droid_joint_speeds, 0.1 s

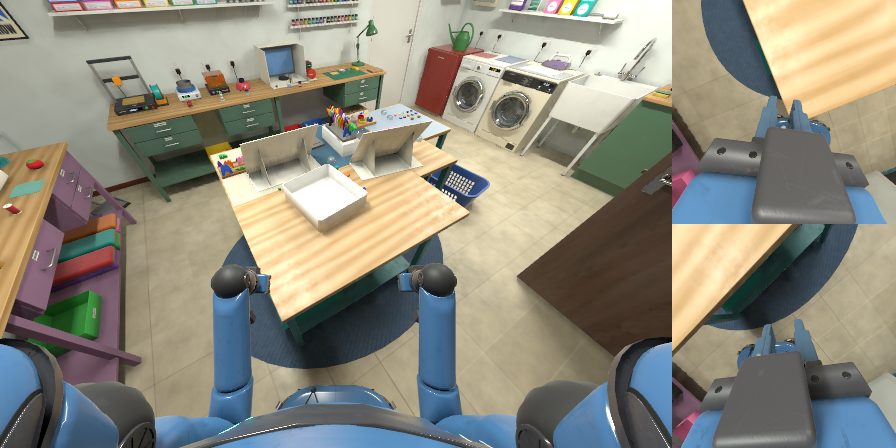R joints 2 -7 135 1 -104 -2, 434 -227 968, 41 0 -91, 1 -100 1, 30. L joints 4 -8 135 2 -104 -3, 433 234 966, 41 0 -91, 0 -100 0, 21. Torso joints 706. Base. Head 0 49. Camera 107 0 1630, 66 0 -75, 0 -100 0

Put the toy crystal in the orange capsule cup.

[0.00, 0.00, 0.00, 0.00, 0.00, 0.00, 0.68, 0.00, 0.00, 0.00, 0.00, 0.00, 0.00, 0.78, 0.000, 0.035, -0.304, 0.50, 0.00, 0.00]
